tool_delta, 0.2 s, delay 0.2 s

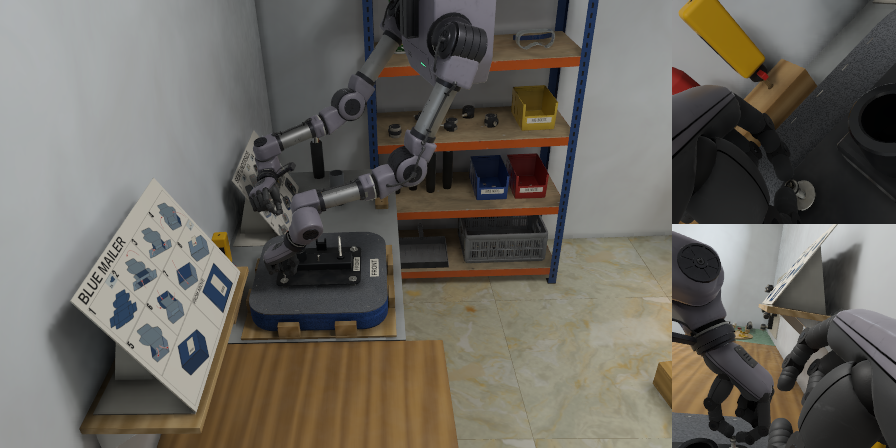R -248 903 1534, 30 70 -65, -37 -54 -75, 11, tips 15 28 108, 23 65 110, 5 43 74, -11 40 66, -27 38 59. L -231 1024 1398, 1 100 1, 95 0 -31, 0, tips 15 -33 109, 21 -52 109, 5 -45 62, -12 -43 55, -28 -40 51. Base. Camera 1143, -4 52 85, 100 7 0

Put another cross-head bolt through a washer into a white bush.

R500500500t500500500i500500500m500501499r500500500l500500500 L497499508492511500499t501495497i500504498m500500500r500500500l500500500
